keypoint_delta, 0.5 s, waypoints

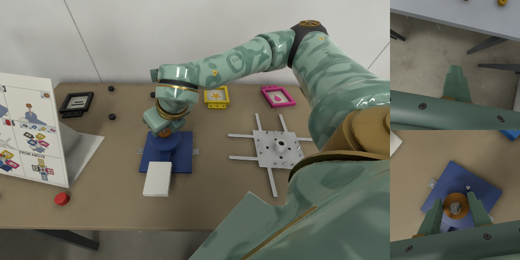R -92 377 334, -30 90 31, 73 1 69, 42. L -562 321 -234, -43 90 2, 4 0 100, 0. Base. Head -43 49. Camera 492, 0 76 65, 100 0 0

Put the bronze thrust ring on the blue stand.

R500513499505500505496500497 L500500500500500505499500496 B500500500 E500500
